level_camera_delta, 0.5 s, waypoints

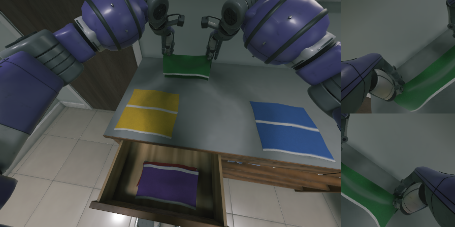R 173 279 486, 0 100 1, 12 -1 99, 0, tips 17 48 121, 24 61 126, 4 56 124, -13 54 122. L -9 278 518, 0 100 1, -23 1 -97, 0, tips 17 -49 121, 24 -58 126, 4 -55 123, -13 -54 122. Base. Head 8 56. Camera 1225, 0 83 56, 100 0 0

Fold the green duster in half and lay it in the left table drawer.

R493495451500500500500t502522488i496478491m500494497r500499500 L492496450499500500500t502479489i495519491m500504498r500501500 B500500500 E500499
